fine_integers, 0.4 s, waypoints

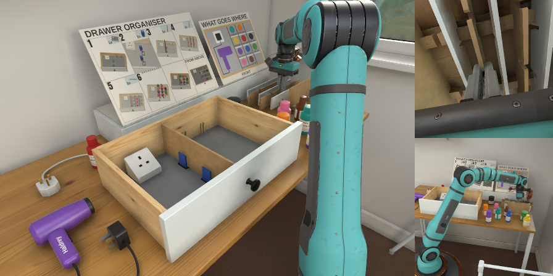R 825 -312 57, 0 0 -100, 89 46 0, 6. Base. Camera -120 281 500, 82 -22 -53, -29 -96 -4
82501,-31156,5654,-16271,-26857,11,555,0,0,0

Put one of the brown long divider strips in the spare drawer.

82519,-31148,7208,-16265,-26844,-45,31,-1,3,1
